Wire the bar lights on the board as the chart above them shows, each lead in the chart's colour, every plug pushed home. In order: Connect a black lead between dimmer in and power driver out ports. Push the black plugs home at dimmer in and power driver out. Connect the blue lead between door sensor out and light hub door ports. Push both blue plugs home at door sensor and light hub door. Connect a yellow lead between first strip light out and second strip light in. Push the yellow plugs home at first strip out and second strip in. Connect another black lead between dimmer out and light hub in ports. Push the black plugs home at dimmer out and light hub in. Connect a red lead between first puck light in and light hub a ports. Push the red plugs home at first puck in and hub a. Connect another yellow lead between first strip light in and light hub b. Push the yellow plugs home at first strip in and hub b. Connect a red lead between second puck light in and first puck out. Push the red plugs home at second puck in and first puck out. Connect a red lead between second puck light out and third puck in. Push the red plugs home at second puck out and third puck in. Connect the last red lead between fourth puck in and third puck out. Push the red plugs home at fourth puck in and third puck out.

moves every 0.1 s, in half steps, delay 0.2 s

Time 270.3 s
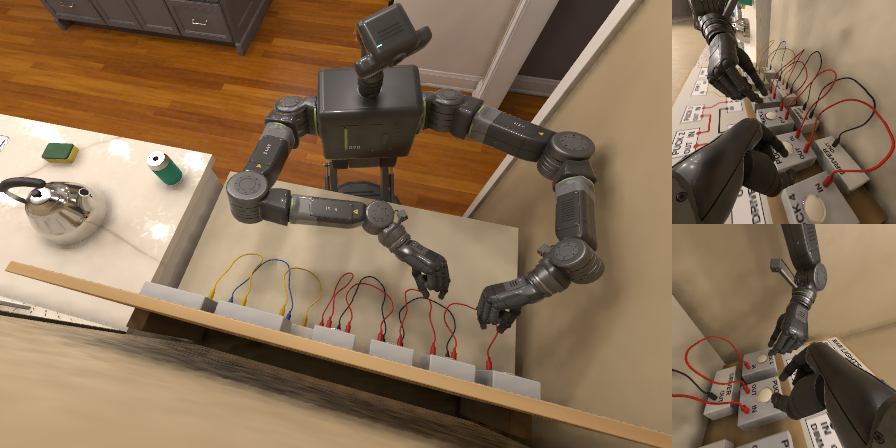C565 R552690294518561423584450480009t515530625i516564626m506544574r490540566l479539560e444661344 L584692276490570430597491477010t515470624i515436626m506456574r490460566l478461560e635667373

hold
hold
L499496504
hold
hold
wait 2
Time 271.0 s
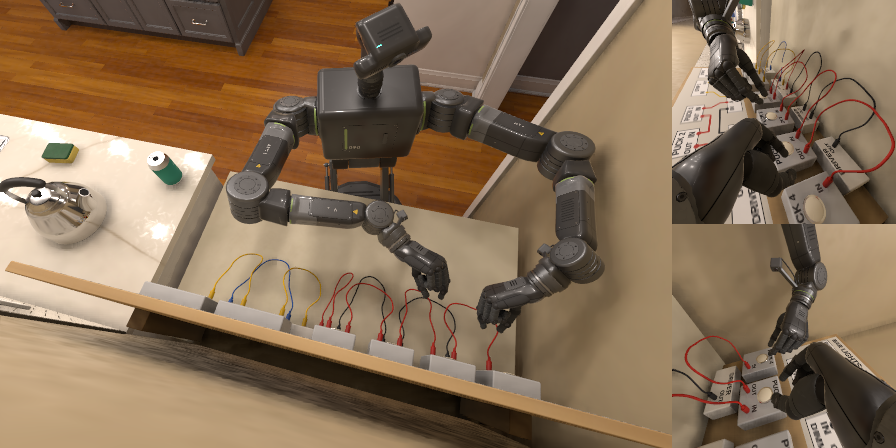C565 R552690294518561423584450480009t515530625i516564626m506544574r490540566l479539560e444661344 L584692276489570430597491477010t515470624i515436626m506456574r490460566l478461560e635667373

hold
hold
hold
hold
hold
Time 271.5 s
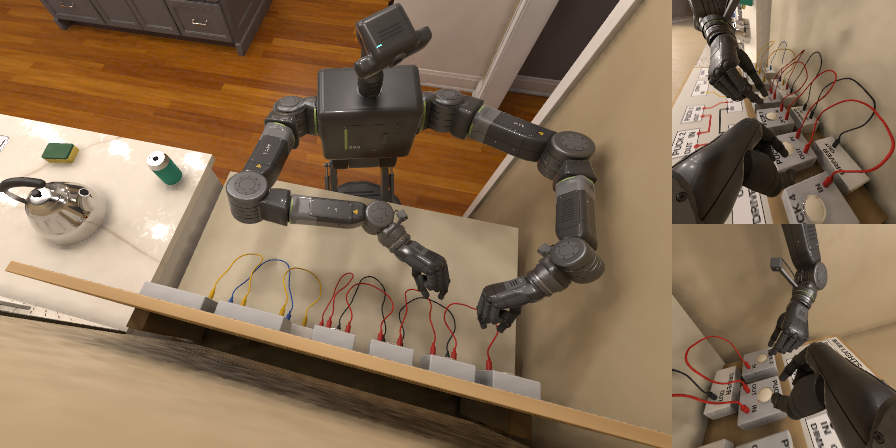C565 R552690294518561423584450480009t515530625i516564626m506544574r490540566l479539560e444661344 L584692276489570430597491477010t515470624i515436626m506456574r490460566l478461560e635667373

hold
hold
